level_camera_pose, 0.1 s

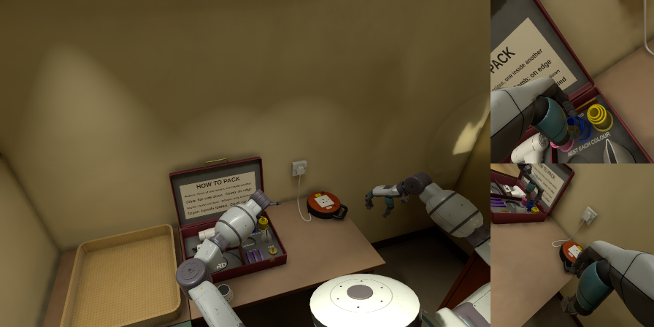R 613 1023 1061, 0 100 1, -66 -1 75, 58, tips 22 19 153, 30 97 155, 5 97 155. L 12 1137 1130, -5 100 -3, 31 -1 -95, 20, tips 21 -36 153, 29 -75 154, 6 -78 155. Base. Camera 1249, -2 57 82, 100 3 0
R653756515500600501434499575058t500500500i500500500m500500500 L503784532495600497531499405020t500500500i500500500m500500500 B500500500

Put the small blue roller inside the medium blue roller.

L503785532495600497531499405005t500492498i500505498m500505498
